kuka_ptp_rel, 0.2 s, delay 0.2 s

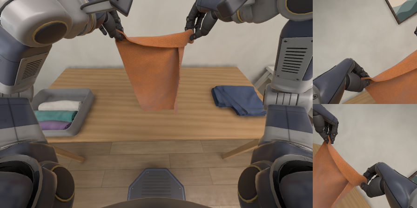R joints 36 93 -30 107 65 -95 29, 485 -114 1298, 46 18 -87, 77 40 49, 1, tips 15 43 122, 22 59 125, 5 59 125, -13 54 122, -28 56 109. L joints 37 102 -41 115 51 -101 62, 483 115 1303, 58 -11 -81, -81 -2 -58, 0, tips 16 -39 125, 22 -50 126, 4 -51 127, -13 -47 122, -27 -49 109. Torso joints 570. Base. Head 0 52. Camera 109 0 1424, 62 0 -79, 0 -100 0

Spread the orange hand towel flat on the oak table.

R: PTP_REL {A1 -0.37, A2 -2.38, A3 2.48, A4 -3.20, A5 4.97, A6 0.58, A7 -4.62}
R: GRIP(0.0)
L: PTP_REL {A1 0.04, A2 -0.03, A3 -0.23, A4 0.54, A5 -0.44, A6 0.04, A7 0.11}
